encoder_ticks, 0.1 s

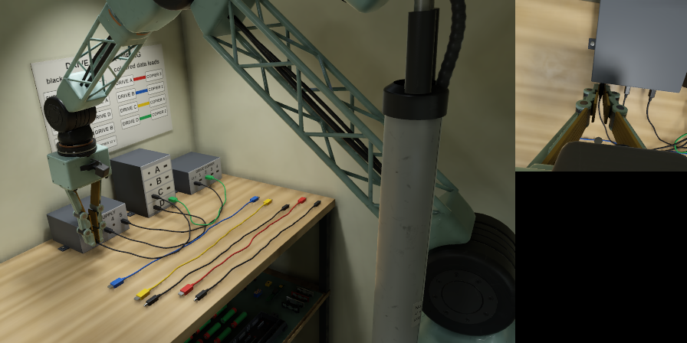R joints -29 43 87 0 46 5, 805 425 57, 6 2 -100, 41 -91 0, 10. Torso joints 39. Base. Camera -292 537 613, 81 -46 -37, -51 -86 -5
1719,2534,3041,2043,2576,2103,10,39,0,0,2048

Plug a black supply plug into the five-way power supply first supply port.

1720,2540,3030,2043,2577,2102,0,39,0,0,2048
